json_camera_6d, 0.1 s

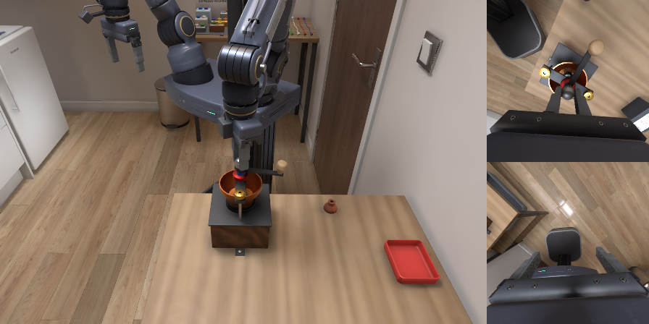R -342 -293 997, 0 80 61, -79 -37 49, 110. L -6 -3 761, 0 80 61, 41 55 -72, 24. Base. Camera 1500, 0 -80 -61
{"right": {"position": [-0.342, -0.293, 0.997], "rotation": [-0.615, 0.477, -0.628, -0.789, -0.373, 0.489], "gripper": 0.110}, "left": {"position": [-0.006, -0.003, 0.761], "rotation": [0.912, -0.246, 0.328, 0.410, 0.554, -0.724], "gripper": 0.024}, "base": [0.000, 0.000, 0.000]}

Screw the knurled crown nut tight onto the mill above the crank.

{"right": {"position": [-0.342, -0.293, 0.997], "rotation": [-0.615, 0.477, -0.628, -0.789, -0.373, 0.489], "gripper": 0.110}, "left": {"position": [-0.006, -0.002, 0.761], "rotation": [0.995, 0.065, -0.080, -0.103, 0.604, -0.790], "gripper": 0.016}, "base": [0.000, 0.000, 0.000]}
